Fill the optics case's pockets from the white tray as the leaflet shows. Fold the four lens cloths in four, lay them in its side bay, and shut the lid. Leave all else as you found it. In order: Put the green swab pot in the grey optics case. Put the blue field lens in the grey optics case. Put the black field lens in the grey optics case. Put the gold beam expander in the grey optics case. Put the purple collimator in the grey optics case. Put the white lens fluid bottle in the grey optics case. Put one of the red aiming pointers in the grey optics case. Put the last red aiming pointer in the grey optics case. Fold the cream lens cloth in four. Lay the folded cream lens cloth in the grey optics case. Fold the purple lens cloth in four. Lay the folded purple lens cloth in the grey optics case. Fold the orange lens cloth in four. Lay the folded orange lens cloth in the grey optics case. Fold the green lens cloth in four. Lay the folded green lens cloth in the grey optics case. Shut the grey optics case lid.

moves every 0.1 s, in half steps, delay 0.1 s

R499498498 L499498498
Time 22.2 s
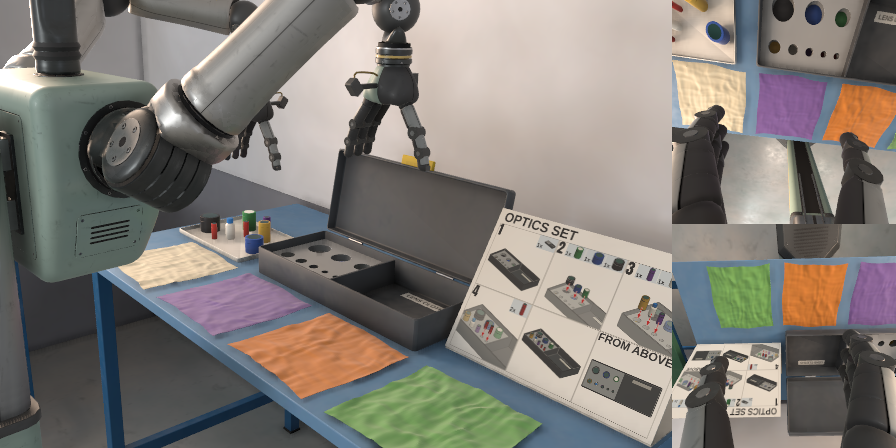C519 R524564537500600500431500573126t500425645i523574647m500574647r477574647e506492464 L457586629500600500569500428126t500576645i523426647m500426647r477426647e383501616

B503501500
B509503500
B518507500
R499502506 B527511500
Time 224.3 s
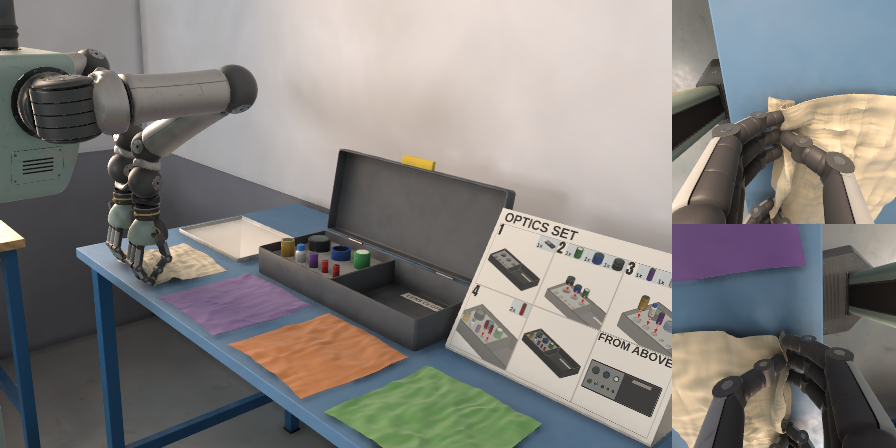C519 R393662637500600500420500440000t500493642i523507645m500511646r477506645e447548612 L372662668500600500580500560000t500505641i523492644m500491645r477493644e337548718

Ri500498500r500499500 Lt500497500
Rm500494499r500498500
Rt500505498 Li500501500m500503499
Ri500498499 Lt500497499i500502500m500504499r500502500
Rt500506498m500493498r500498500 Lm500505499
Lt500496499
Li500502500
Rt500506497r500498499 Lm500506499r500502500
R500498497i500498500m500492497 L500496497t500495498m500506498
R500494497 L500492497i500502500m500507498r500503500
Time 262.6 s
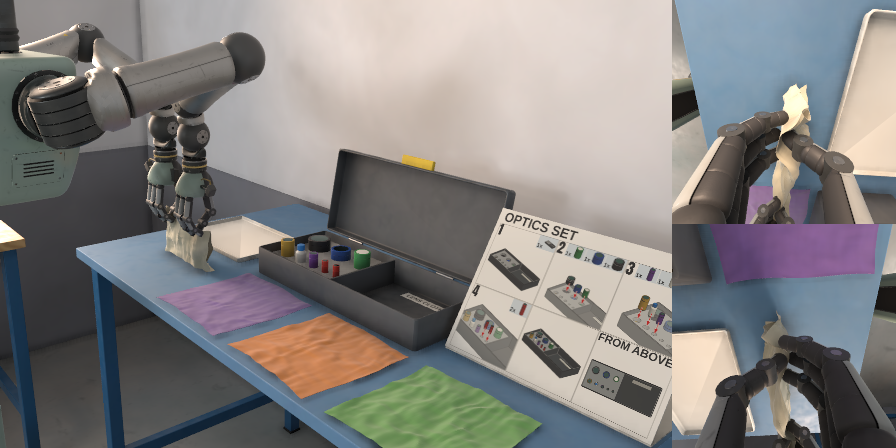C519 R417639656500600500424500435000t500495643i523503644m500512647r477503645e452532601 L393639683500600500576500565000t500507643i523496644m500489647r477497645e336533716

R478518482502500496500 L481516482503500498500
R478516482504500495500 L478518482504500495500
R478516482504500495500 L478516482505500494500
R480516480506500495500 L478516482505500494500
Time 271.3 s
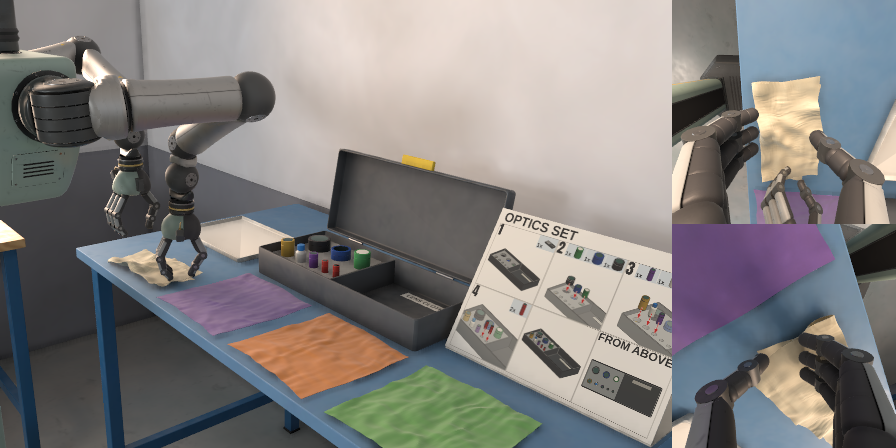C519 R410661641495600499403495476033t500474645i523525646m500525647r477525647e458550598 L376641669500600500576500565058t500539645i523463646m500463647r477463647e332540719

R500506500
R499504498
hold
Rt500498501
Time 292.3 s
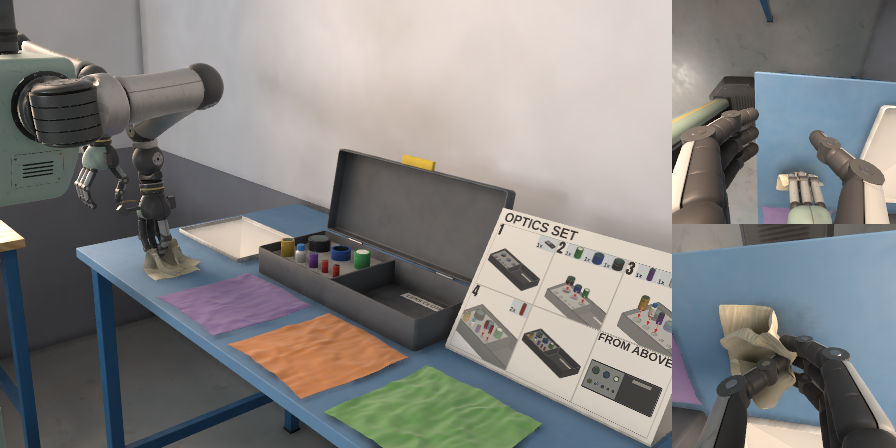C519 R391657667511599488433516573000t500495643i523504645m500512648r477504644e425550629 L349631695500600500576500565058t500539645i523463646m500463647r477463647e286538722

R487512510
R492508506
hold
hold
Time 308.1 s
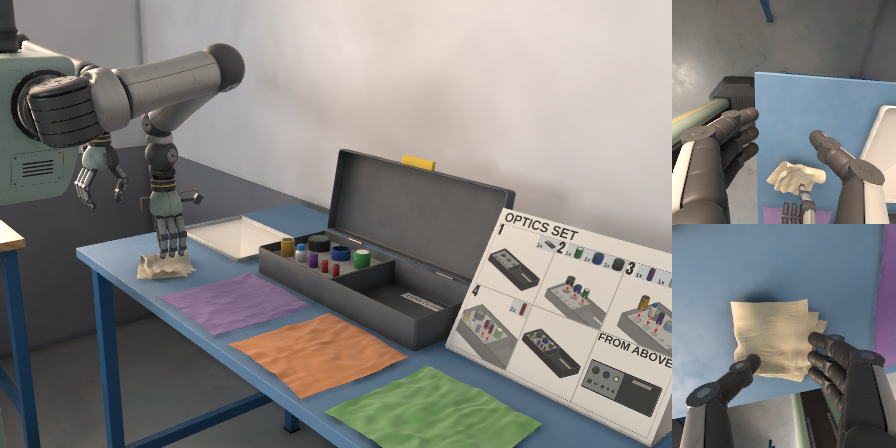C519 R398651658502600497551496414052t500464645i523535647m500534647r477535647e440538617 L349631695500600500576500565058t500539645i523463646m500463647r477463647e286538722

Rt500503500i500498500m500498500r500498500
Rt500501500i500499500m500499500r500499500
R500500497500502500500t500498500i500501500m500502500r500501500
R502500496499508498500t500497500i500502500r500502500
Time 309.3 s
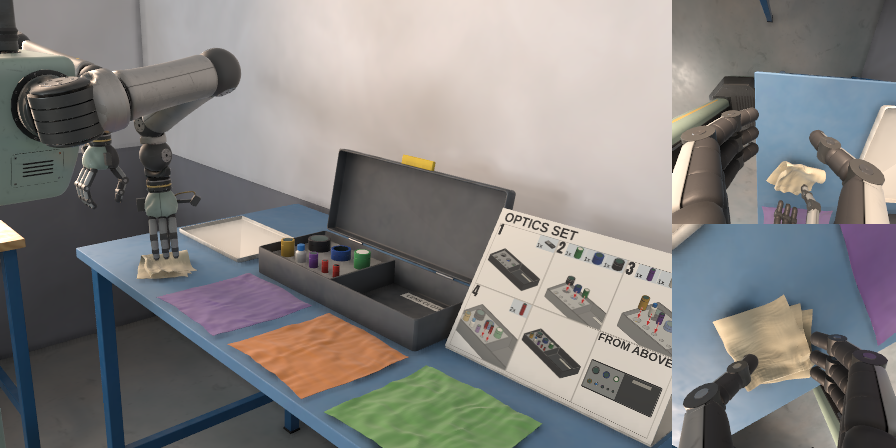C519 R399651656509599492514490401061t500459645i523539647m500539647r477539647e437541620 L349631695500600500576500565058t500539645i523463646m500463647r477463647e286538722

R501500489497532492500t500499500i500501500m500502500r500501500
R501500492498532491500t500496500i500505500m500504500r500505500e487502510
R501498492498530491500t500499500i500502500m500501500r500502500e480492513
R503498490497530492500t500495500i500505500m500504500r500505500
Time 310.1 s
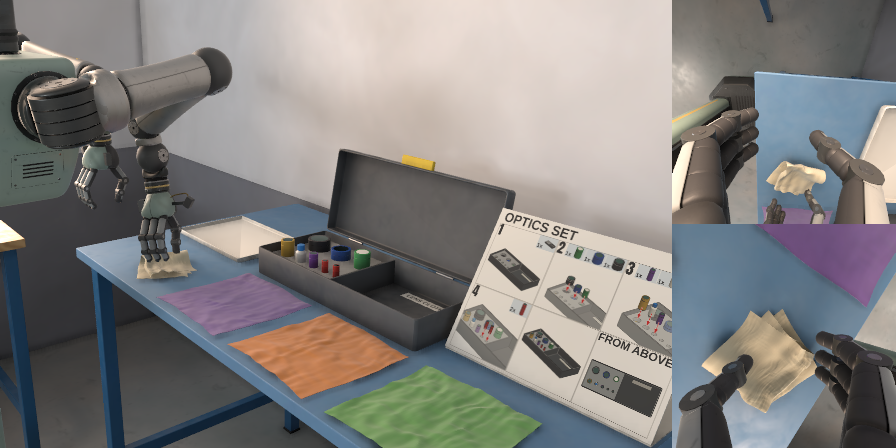C519 R400651652514597481465487407073t500453645i523545647m500545647r477545647e433541623 L349631695500600500576500565058t500539645i523463646m500463647r477463647e286538722

R501500489498532491500t500498500i500501500m500502500r500501500e485490509
R501500492498532491500t500496500i500505500m500504500r500505500e486494508
R503500490497532492500t500499500i500502500m500501500r500502500
R503498490497532492500t500496500i500505500m500504500r500505500
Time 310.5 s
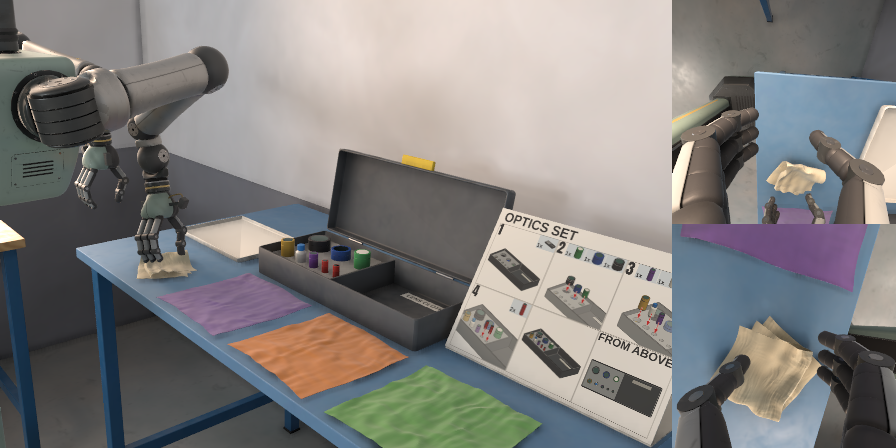C519 R400652651515596476442488419080t500450645i523548647m500548647r477548647e430540625 L349631695500600500576500565058t500539645i523463646m500463647r477463647e286538722

R503500490497530492500t500499500i500501500m500501500r500501500
R503502490497530492500t500495500i500504500m500504500r500504500e492504506
R501504492497530492500t500493500i500506500m500507500r500506500e486494508
R499508493499524493500t500490500i500509500m500510500r500509500
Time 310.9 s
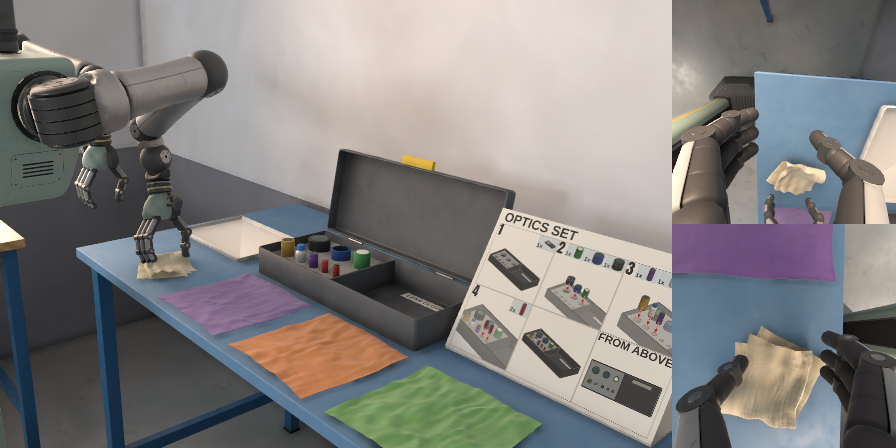C519 R401652649513594470424490436086t500447645i523552647m500551647r477552647e429541626 L349631695500600500576500565058t500539645i523463646m500463647r477463647e286538722

R501514494500514497500t500488500i500511500m500511500r500511500
R501518494500506500500i500509500m500508500
R502520496
R500520497t500497500
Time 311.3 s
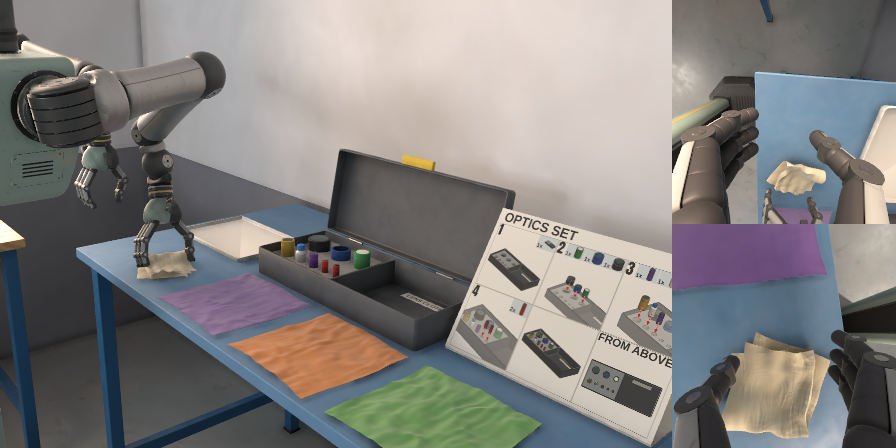C519 R401656648512594468418492443109t500436645i523563647m500563647r477563647e429544626 L349631695500600500576500565058t500539645i523463646m500463647r477463647e286538722

R499518496
R499516496
R499514498
R499512498
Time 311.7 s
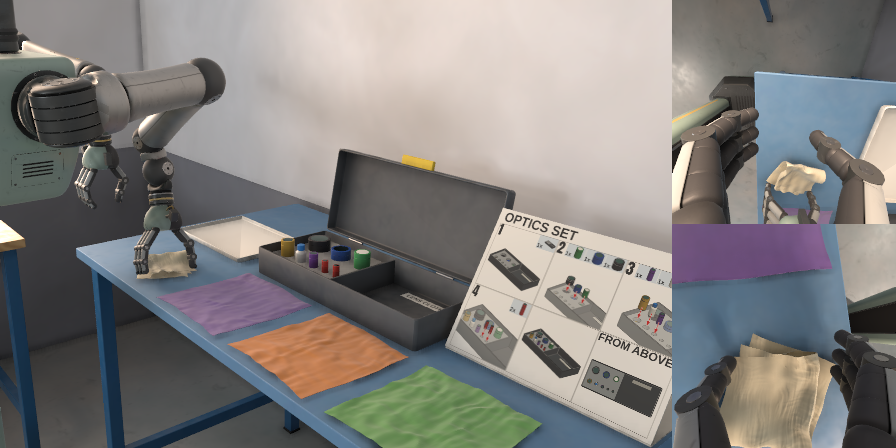C519 R401660648513594468418492443112t500434645i523564647m500564647r477563647e428547627 L349631695500600500576500565058t500539645i523463646m500463647r477463647e286538722

R500508497
hold
hold
hold
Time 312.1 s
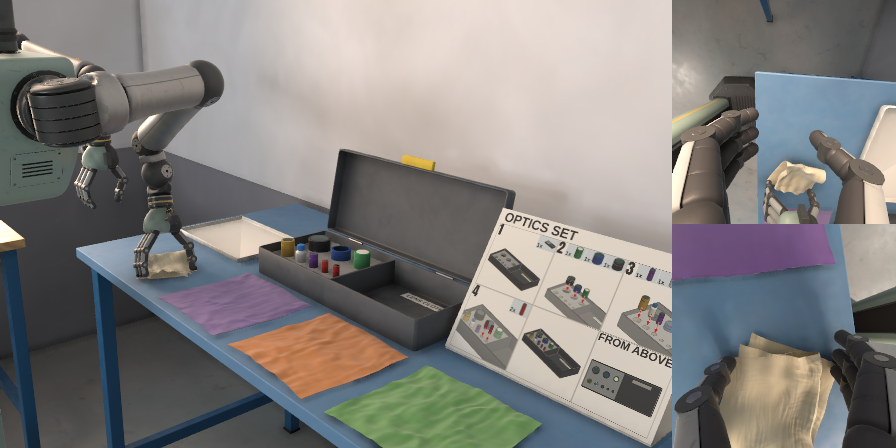C519 R401661648514594469418493443112t500434645i523564647m500564647r477563647e428547627 L349631694500600500576500565058t500539645i523463646m500463647r477463647e286538722

Rt500502500i500498500m500499500r500499500
R501502494498502501500t500505501i500499500
R502502493t500510502i500497501m500496501r500497501
R501502492498504504500t500515502i500495501m500494501r500494501
R501502489
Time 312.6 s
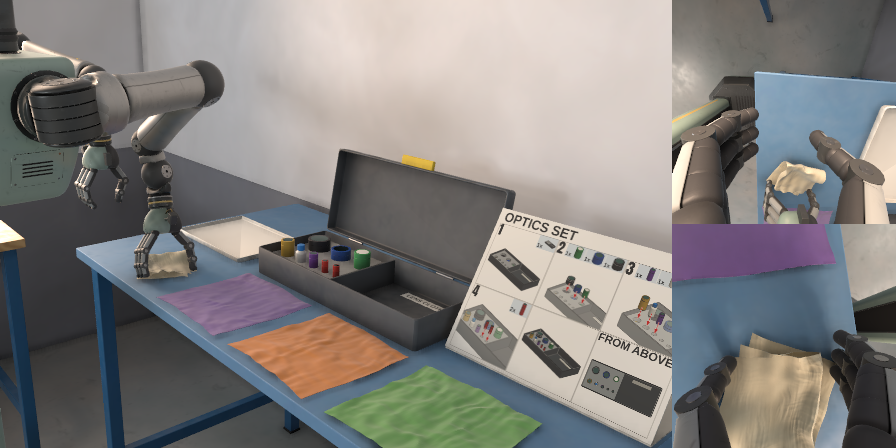C519 R401661648514594469418494444109t500435645i523563647m500562647r477562647e428547627 L349631695500600500576500565058t500539645i523463646m500463647r477463647e286538722

R499504488498504504500i500496500
R500504490497504502500t500511501i500497500m500497500r500497500
R500504490495504504500i500497500m500497500r500497500
R500504490496504505500t500510500i500497500m500497500r500497500
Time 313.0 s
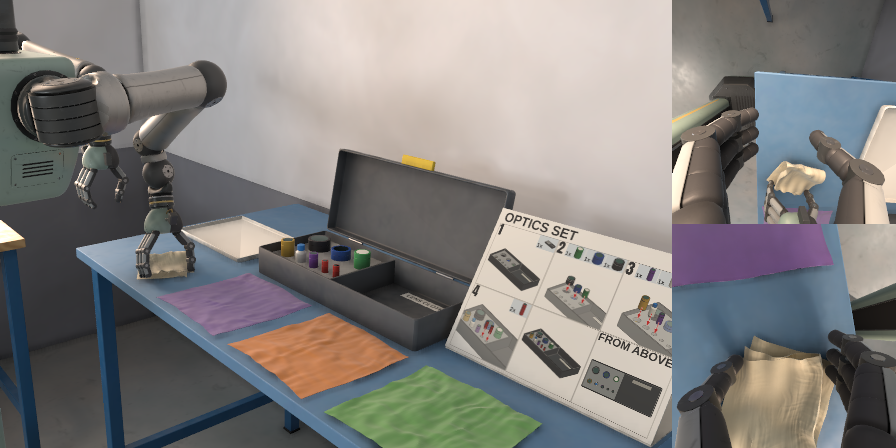C519 R401661648513594469416494446096t500443646i523558648m500557648r477557648e429547626 L349631695500600500576500565058t500539645i523463646m500463647r477463647e286538722

R500504490498504504500t500510500i500497500m500496500r500497500
R500504490498504504500t500510500i500496500m500496500r500496500
Rt500509500i500496500m500496500r500496500
Rt500508500i500496500m500496500r500496500
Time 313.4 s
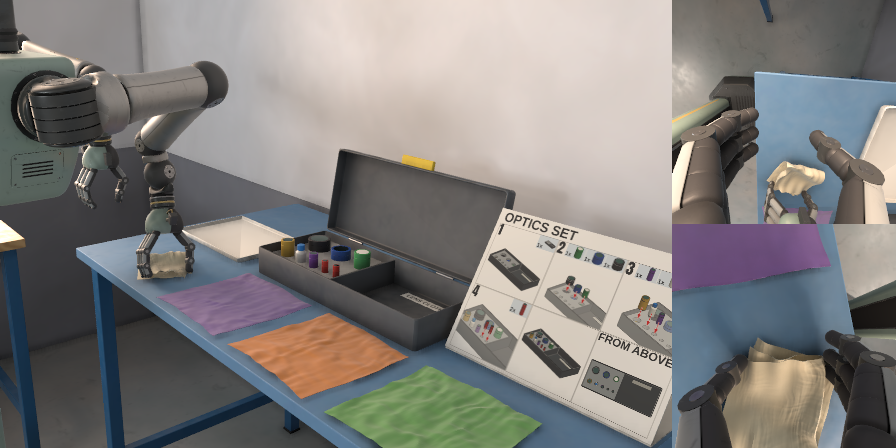C519 R402661647511594468415493448085t500449646i523554648m500552648r477553648e431547625 L349631695500600500576500565058t500539645i523463646m500463647r477463647e286538722

Rt500508499i500496499m500496499r500496499
hold
Rt500504499
Rt500502500i500499500m500499500r500498500
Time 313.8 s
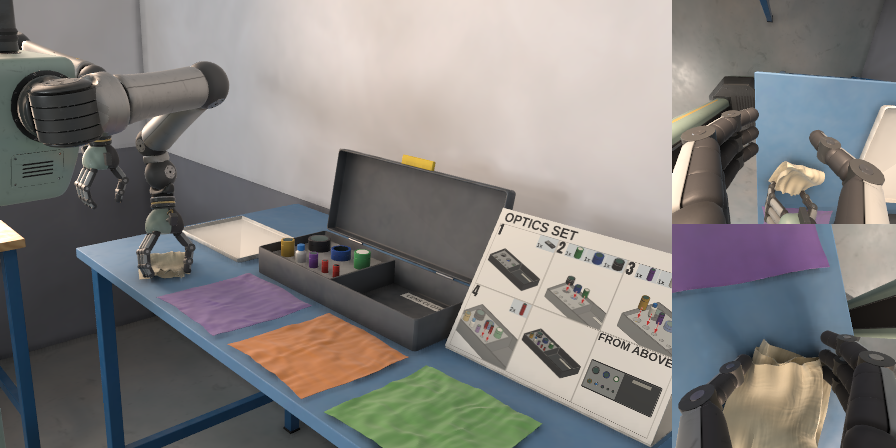C519 R402661647511594468415492448076t500454645i523549647m500548647r477549647e431548625 L349631695500600500576500565058t500539645i523463646m500463647r477463647e286538722

Rt500501500
Rt500500501
R499496496t500498501i500501500m500502500r500501500
R499488496t500497500e500486500
R500480497t500492500i500505500m500505500r500505500
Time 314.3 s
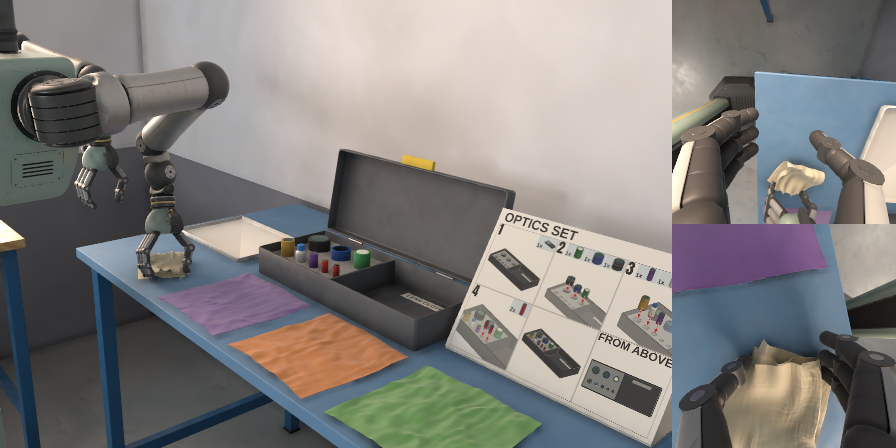C519 R401660646510594468415491448077t500453645i523549647m500548647r477548647e431547625 L349631695500600500576500565058t500539645i523463646m500463647r477463647e286538722

R499476498t500489500i500508500m500508500r500508500
R499476498
R500476500
R498478501502488503500
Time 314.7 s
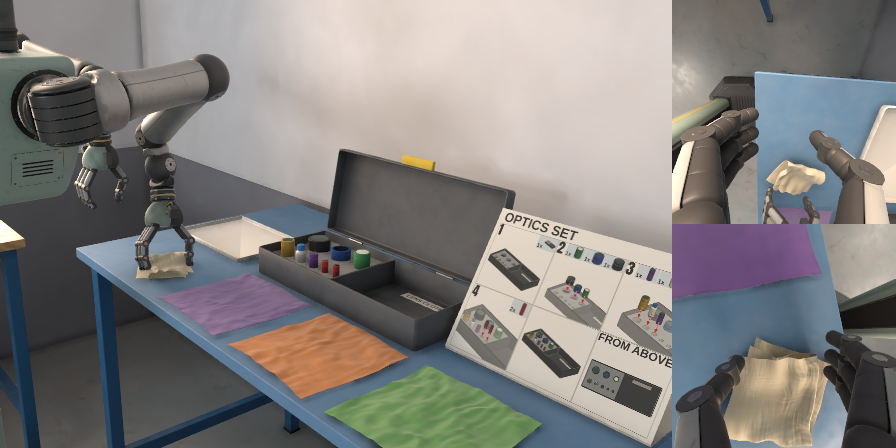C519 R401656647510594468415491448094t500444646i523556647m500555647r477556647e431544625 L349631695500600500576500565058t500539645i523463646m500463647r477463647e286538722

R498482501508476507500t500501499i500498499m500499499r500498499
R498484504512470509500
R496486505512470509500t500503500i500500499m500500499r500500499
R496488505511470507500i500498500m500497500r500498500
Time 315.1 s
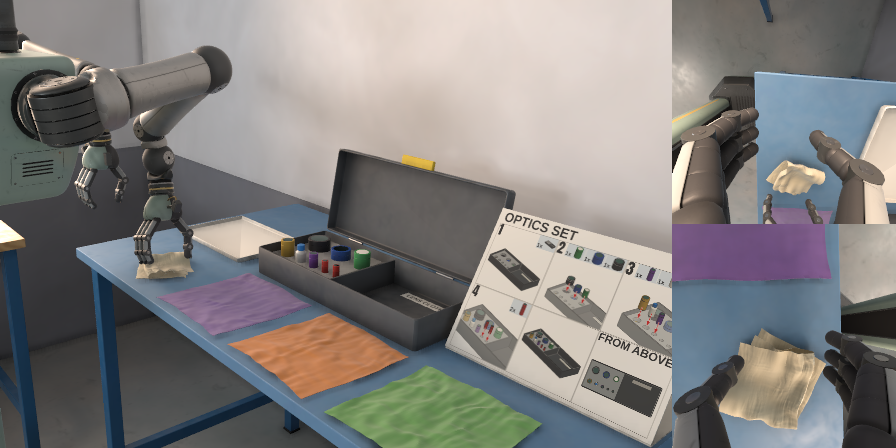C519 R401652648510596475426491434093t500444645i523554646m500555646r477554646e433539623 L349631695500600500576500565058t500539645i523463646m500463647r477463647e286538722

R496488508512470509500m500498500
R496488508510470510500t500506501i500495501m500496501r500495501
R496488505509472508500t500501499i500497500m500497500r500497500
R498488507512470509500t500503499i500495500m500495500r500496500
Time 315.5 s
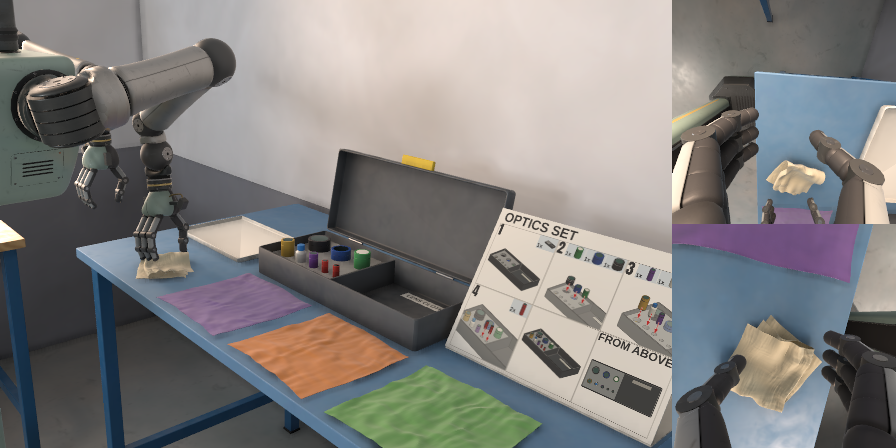C519 R400649651509599486446493416086t500448646i523551647m500552647r477551647e436534619 L349631695500600500576500565058t500539645i523463646m500463647r477463647e286538722

R496490505512470509500i500495500m500495500r500495500
R496492505509470508500t500503500m500496500
R496494505505468506500t500503500i500496500m500495500r500495500e502486493
R498498507504468505500t500503500i500496500
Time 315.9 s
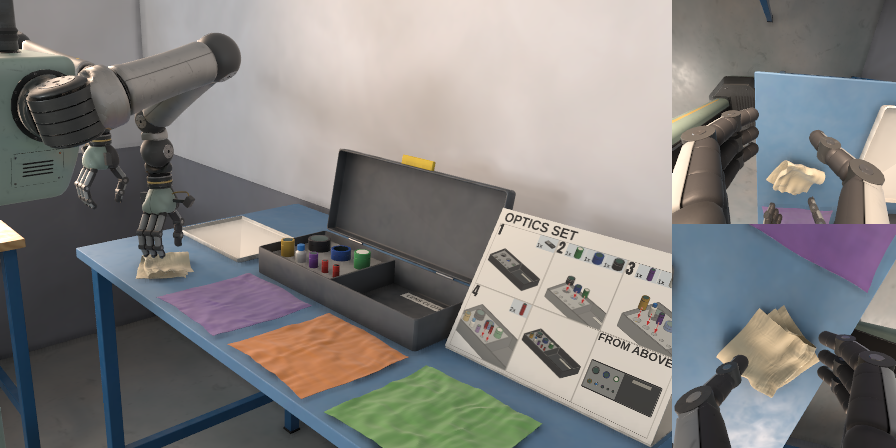C519 R399648653505600494468496406079t500450645i523546647m500546647r477546647e438531617 L349631695500600500576500565058t500539645i523463646m500463647r477463647e286538722

R498500507502468503500t500504500i500495500m500495500r500496500
R498500504500468503500t500504500r500497500
R498502504500468503500t500504500i500496500m500496500r500496500
R496504505501468504500t500504500i500497500m500497500r500496500
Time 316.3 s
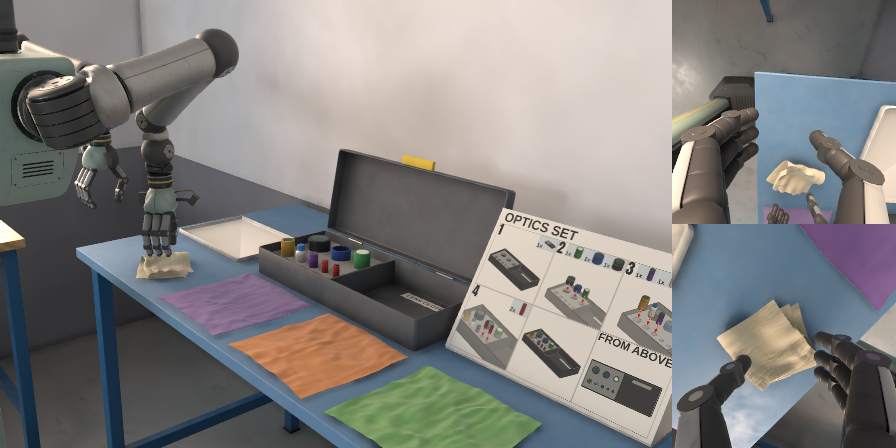C519 R399648655504600495492496400070t500453645i523542647m500542646r477542647e437530617 L349631695500600500576500565058t500539645i523463646m500463647r477463647e286538722

R498504504501468504500t500504500i500496500m500496500r500495500
R498502504501466504500t500505500
R498502507500466503500t500505500i500496500m500496500r500496500
R498502507500468503500t500505500i500496500m500496500r500497500e488492507
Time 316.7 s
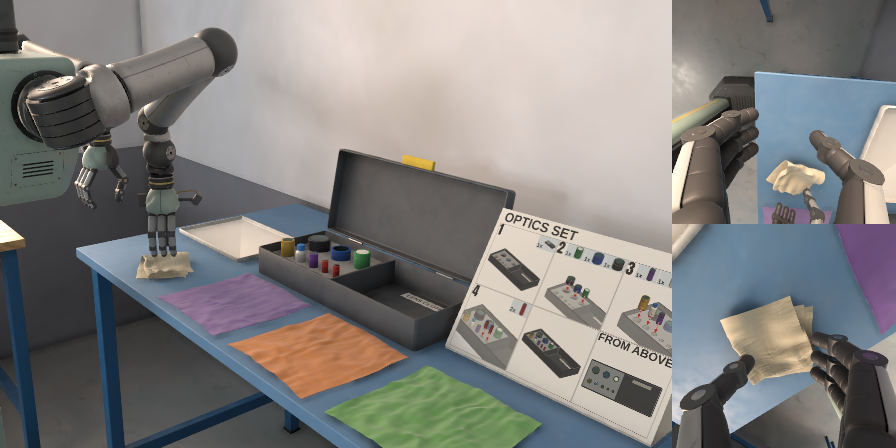C519 R398649656502600496514496401063t500457645i523539647m500538647r477538647e437530617 L349631695500600500576500565058t500539645i523463646m500463647r477463647e286538722

R496502505502470503500t500505500i500495500m500495500r500496500
R498502501501476502500t500505500
R498500501501482502500t500501500i500499500m500499500r500499500
R500500500501490502500t500505500i500498500m500498500r500497500
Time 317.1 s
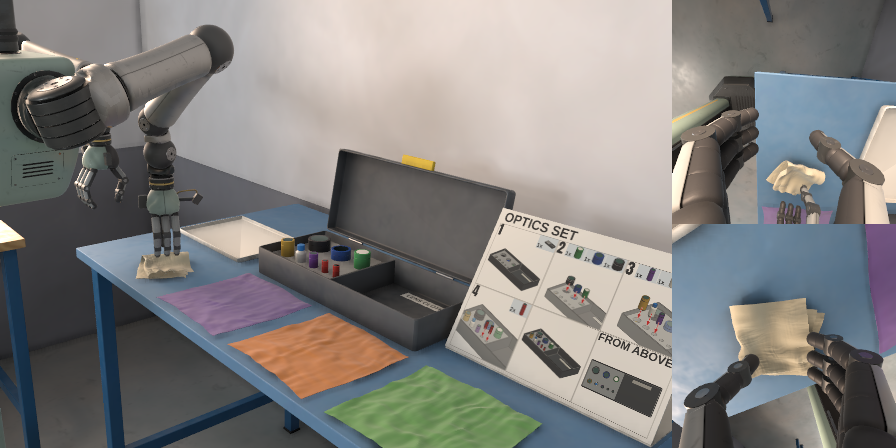C519 R398650658501600497536497407053t500463645i523534647m500534647r477534647e434528619 L349631695500600500576500565058t500539645i523463646m500463647r477463647e286538722

Rt500501500i500499500m500499500r500499500
Rt500502500i500498500r500499500
Rt500501500i500499500
R499498498t500499500i500502500m500502500r500502500
R494498505499500498500
R490500513
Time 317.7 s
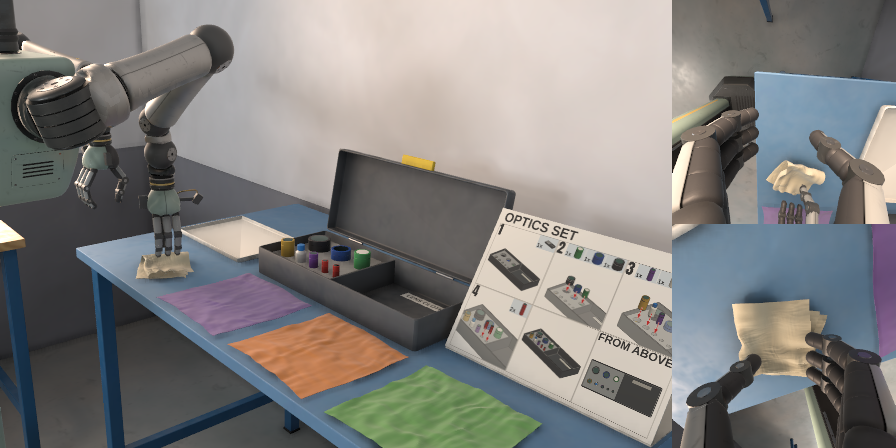C519 R398650658501600497537497407052t500464645i523533647m500534647r477534647e434528619 L349631695500600500576500565058t500539645i523463646m500463647r477463647e286538722

R486502521497500500500
R484504525497498500500
R485506527499498498500e479524522
R484510522497498500500e486532518
